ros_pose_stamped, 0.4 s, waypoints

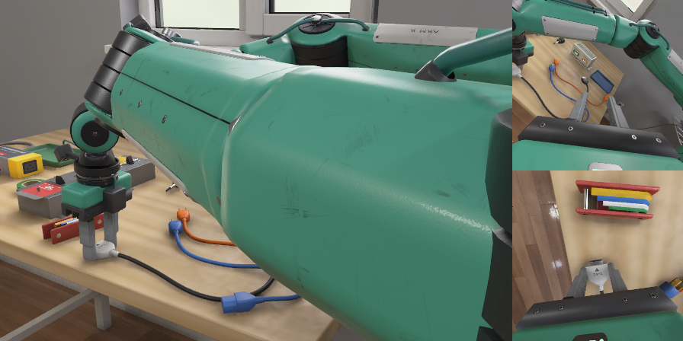R 788 -411 14, 7 -4 -100, -50 -86 0, 39. L 570 -217 245, -33 -85 -42, -91 16 39, 38. Camera 572 367 392, -6 -95 -30, -100 6 0
right_pose: {position: {x: 0.7883, y: -0.4112, z: 0.0143}, orientation: {x: 0.964, y: -0.261, z: 0.040, w: 0.012}}
right_gripper: {position: 0.0387}
left_pose: {position: {x: 0.5704, y: -0.2174, z: 0.2454}, orientation: {x: 0.618, y: -0.574, z: 0.198, w: 0.501}}
left_gripper: {position: 0.0378}

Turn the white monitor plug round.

right_pose: {position: {x: 0.7874, y: -0.4103, z: 0.0476}, orientation: {x: 0.969, y: -0.245, z: 0.039, w: 0.000}}
right_gripper: {position: 0.0291}
left_pose: {position: {x: 0.5721, y: -0.2451, z: 0.2304}, orientation: {x: 0.671, y: -0.453, z: 0.216, w: 0.546}}
